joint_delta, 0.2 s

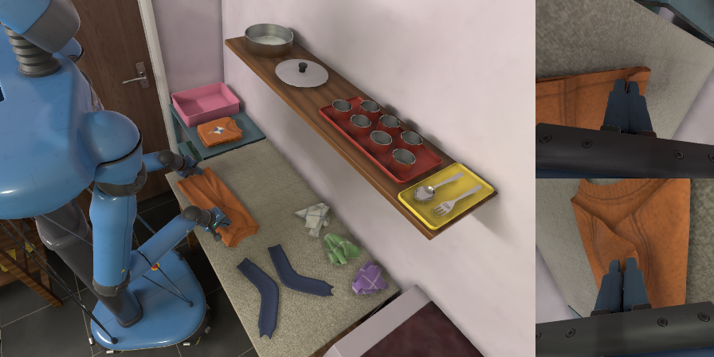R joints -17 -29 118 -12 -51 -71, 391 -154 42, 64 4 -77, -77 -4 -64, 7. L joints -14 -21 112 -14 -53 -68, 438 171 32, 64 4 -77, 77 4 64, 4. Torso joints 725. Base. Camera 35 -791 1147, 44 50 -75, 80 -59 7

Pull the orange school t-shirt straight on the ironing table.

R500499500500501500512 L499501499499501501514 B500500500
